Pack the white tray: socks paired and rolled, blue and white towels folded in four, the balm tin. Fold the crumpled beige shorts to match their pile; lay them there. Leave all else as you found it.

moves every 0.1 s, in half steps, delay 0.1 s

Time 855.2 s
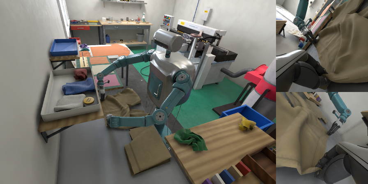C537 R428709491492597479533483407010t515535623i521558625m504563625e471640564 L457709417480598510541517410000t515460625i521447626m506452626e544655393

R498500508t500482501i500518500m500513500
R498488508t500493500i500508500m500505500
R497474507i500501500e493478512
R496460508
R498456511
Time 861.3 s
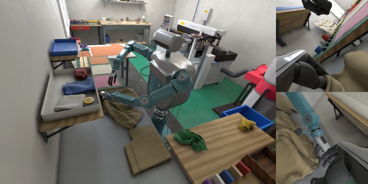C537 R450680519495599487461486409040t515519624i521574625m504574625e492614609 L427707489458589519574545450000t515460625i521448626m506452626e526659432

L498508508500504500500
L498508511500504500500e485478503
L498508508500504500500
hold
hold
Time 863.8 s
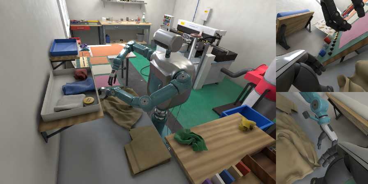C537 R450680519495599487461486409040t515519624i521574625m504574625e492614609 L434691480464592518575540446041t515481624i521426625m504425625e526652414

L545486437497502492500
L546488439497500492500
L543490442499500491500
L541492446497502492500
L540494447497502492500
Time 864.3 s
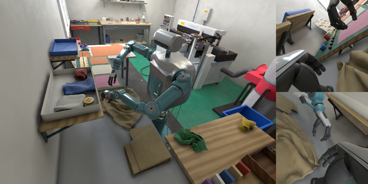C537 R450680519495599487461486409040t515519624i521574625m504574625e492614609 L446688464470594516576534445041t515481624i521426625m504425625e534650398

L541496449497502492500e532480450
L541496449498502494500e533478452
L542496448497502492500
L542496448496502493500
L542496448496502493500
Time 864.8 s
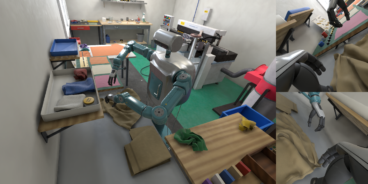C537 R450680519495599487462486409040t515519624i521574625m504574625e492614609 L456687452476596514577528443041t515481624i521426625m504425625e542646387

L544496447497502492500
L544496447497502492500
L547498447497502492500
L547498447497502492500
L548498446496502493500
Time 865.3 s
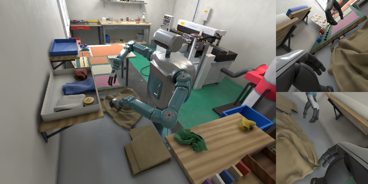C537 R450680519495599487461486409040t515519624i521574625m504574625e492614609 L469686438482598512578522441041t515481624i521426625m504425625e554641377

L547498445496502493500
L548500446497502492500
L550500445497502492500
L547500447498502494500
L530500468
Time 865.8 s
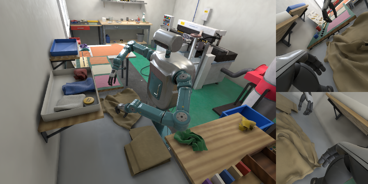C537 R450680519495599487462486409040t515519624i521574625m504574625e492614609 L483686422488599509578515439041t515481624i521426625m504425625e570635369

L509500489499500498500
hold
hold
R496504493500504500500t500502500i500498500m500498500 L501504497500508500500
R488508486502508499500t500505500i500497500m500499500 L502508496500514500500
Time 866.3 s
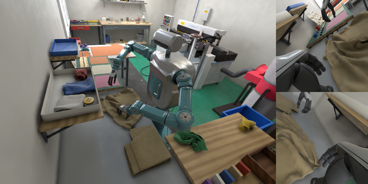C537 R450680519495599487461486409040t515519624i521574625m504574625e492614609 L485686420489599509578514439041t515481624i521426625m504425625e572635369

R484512479503510498500t500502500i500499500m500498500 L502510496500518500500e493496500
R482514476503512498500t500505500i500496500m500498500 L503510498499522498500
R480514473503514498500t500499500i500501500m500499500e469494468 L505512497499526498500
R477516472503514498500i500501500 L505514497500528500500
R476518471505516497500 L506516494498530501500
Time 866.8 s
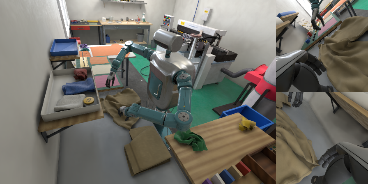C537 R445684513496599491451490413034t515523624i521571625m504572625e485613602 L486689419491599510564514424041t515481624i521426625m504425625e570635369

R475520469504518495500 L506518494497532499500
R472518466505518497500 L506518494497532499500
R472520466505518497500 L506518494499534498500
R471520464505518497500 L507518496499534498500
R470520465503518498500 L505518497500536500500
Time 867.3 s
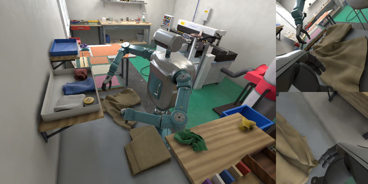C537 R437690504499600496436496423036t515521624i521572625m504572625e475615588 L488694418495599511536512407041t515481624i521426625m504425625e564639372

R471520467505518497500 L506518494500536500500
R472520466505518497500 L506516494497534499500
R472520466505518497500e478506445 L506516494497532499500
R473520467503518498500 L505516497497532499500
R475518469503518498500 L505516497497530499500
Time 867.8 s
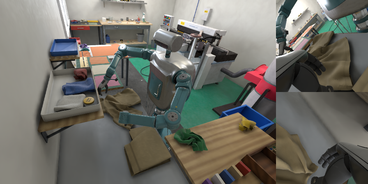C537 R430695495502600500424502435036t515521624i521572625m504572625e469618574 L489698416498599511505511401041t515481624i521426625m504425625e556641376

R477518472503516498500 L505516497499528498500
R478514474503514498500 L504514495499526498500
R480514477503512498500 L504512495497524499500
R484512479503510498500 L505510497497520499500
R486508483502508499500 L503508498500516500500
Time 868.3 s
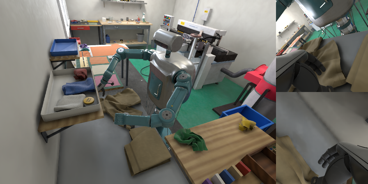C537 R424699488505600503417506445036t515521624i521572625m504572625e467621563 L491702415502599510482510402041t515481624i521426625m504425625e550643380

R492504488 L502504499500510500500
R498502497500502500500
hold
hold
R500508500 L500506500
R498516501 L500514500
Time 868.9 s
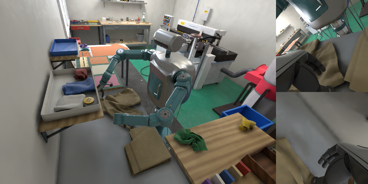C537 R424700487506600503416506447036t515521624i521572625m504572625e467622561 L491702415502599510477510403041t515481624i521426625m504425625e549643381

R500520500 L500518500498500501500e496500501
R500524500 L500520500
R500528500e499510488 L500522500498500501500
R500528500 L500524500497500499500
R500526500 L500522500
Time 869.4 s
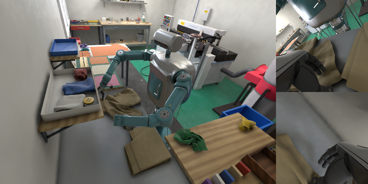C537 R423706487506600503416507447036t515521624i521572625m504572625e467625559 L491708415502600509477509403041t515481624i521426625m504425625e548644382

R500528500 L500522500498500501500
R500524500 L500520500498500501500
R500518500 L500516500
hold
R500504500
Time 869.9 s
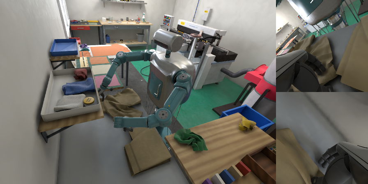C537 R423712487506600503416506447036t515521624i521572625m504572625e467628558 L491712415501600507477507403040t515481624i521426625m504425625e548646383

hold
Rt500500501 L500504500500500500500
Rt500502500i500497500m500498500 Lt500498500i500502500m500502500
R502504503502500499500t500505500i500495500m500495500 L499504503t500496500i500504500m500504500
R505504504i500495500 L501504504502500499500i500504500m500504500
R505504504502500499500t500504500i500495500m500495500 L503504508503500498500i500504500m500504500
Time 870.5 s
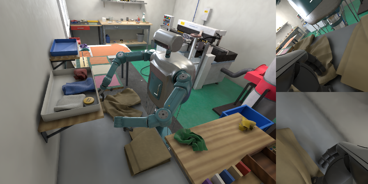C537 R424712487506600504416507447031t515523624i521569625m504569625e467628558 L491712415501600507477507403037t515480624i521428625m504428625e547646383

R505504504502500499500t501504500i500495500m500495500 L503504508504500499500t500496500i500504500m500504500
R505504504502500496500t501504500i500495500m500495500 L503504508504500499500i500504500m500504500
R505504504t500504500i500495500m500495500 L503504508506500498500t500496500i500504500m500504500
R505504504502500496500t500504500i500494500m500495500 L503506508506500498500t500495500i500504500m500504500
R506504506502500496500t500504500i500494500m500495500 L503506508506500498500i500504500m500504500
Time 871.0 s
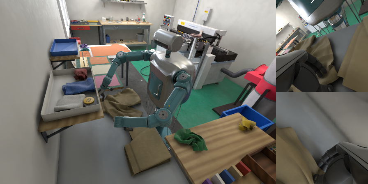C537 R425712488508600505416510447018t515528624i521562626m504562625e467628558 L491712417502600510478510403029t515479624i521435625m504434625e548646384

R506504506504500495500t500504500i500493500m500495500 L503506508508500497500t500495500i500504500m500504500
R505504504506500494500t500505500i500493499m500494499 L503506508508500497500t500494500i500505500m500505500
Rt500505500i500492499m500494499 L503508508508500497500i500505500m500505500
R501504502501500497500t500506500i500492499m500494500 L503508508508500497500t500494500i500505500m500505500
Rt500501500i500492499m500494500 L504508507508502497500t500494500i500505500m500505500
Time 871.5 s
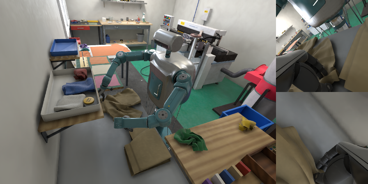C537 R426712488512599508416514447010t515531625i521556627m504556626e467627557 L491712418503599514478515404019t515475625i521442625m504441625e547647384

Rt500501499i500491498m500493499 L503508505t500493500i500505500m500505500
Rm500492499 Lt500493500i500505500m500505500
R501504502t500513497i499493497m500496497 L502506503t500493500i500505500m500505500
R501502502t502526492i498488494m501493495 Lt500492499i500506499m500505500
Rt503537486i497482491m501490493 L502504503t500492500i500506499m500505500
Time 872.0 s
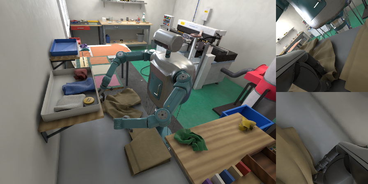C537 R426712488513599507416515447004t516530625i522548625m504551626e467627557 L492712419504599516477517404004t515468625i521448626m504449626e547648385

R499500503t504537484i497482490m501490494 Lt500492500m500504500
R499500503i497482490 L501502502t500491499
Rt504535484i497480489m500491495 L501502502t501482495i498509497m500507497
R498500501i497479489 Lt503470488i497516492m501511494
Lt505462481i497523488m501514492
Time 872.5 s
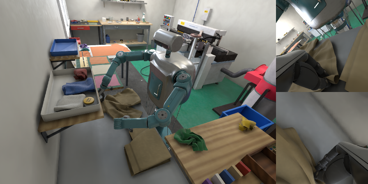C537 R426711488513599507416515447000t515535625i521548625m503548624e467627558 L492712419504598517477517404000t515465626i521451625m504451627e547648385

Rm502492496 L500500500
Rt504534484i497478488 Lt504463482
hold
hold
L499484503i497522488
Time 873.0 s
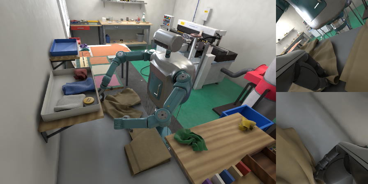C537 R426711489513599507416515447000t515536625i521548625m503546624e467627558 L492712419504598517477518404000t515465626i521452625m505452626e547648385

L500468507
L502460513
L502460518
L500458519
L500456522500498500500e503480486
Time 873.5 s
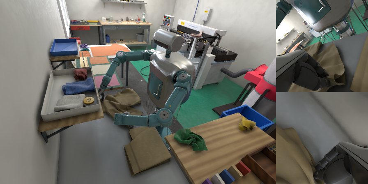C537 R426711489513599507416515447000t515536625i521549625m503546624e467627558 L492702423504598517477517404000t515464626i521452625m505452626e549645382

L500452526500496500500e504478485
L502450532500496500500e504480488
L504446538500496500500
L503444544502494499500
L503444551502494499500
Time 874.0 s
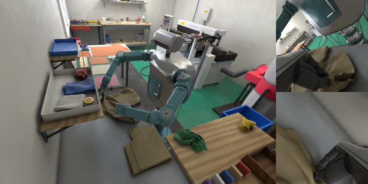C537 R426711489513599507416515447000t515536625i521549625m503546624e467627558 L493688432503599517481517403000t515464626i521452625m505452626e549639379

L503444555500494500500
L503448555501494502500
L504454557503494501500
L503458558502494499500
L502462561500492500500e479482509
